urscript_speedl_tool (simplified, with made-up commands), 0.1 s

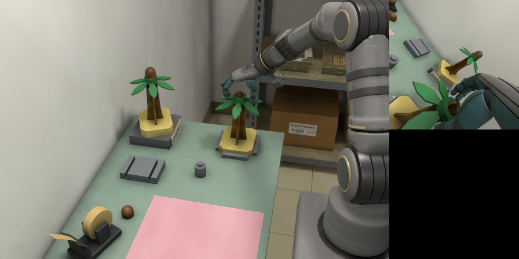R 103 656 1040, -7 99 15, -96 -11 24, 53, tips 13 6 105, 18 72 105, 3 72 105. Base. Camera 1586, -2 59 81, 100 3 0

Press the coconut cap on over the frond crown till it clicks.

speedl(in_tool([0.008, 0.020, -0.084, -0.01, 0.01, -0.04]), a=5)
rq_move(85)
set_thumb([0.000, 0.000, 0.000])
set_index([0.000, 0.000, 0.000])
set_middle([0.000, 0.000, 0.000])
set_base([0.000, 0.000, 0.00])
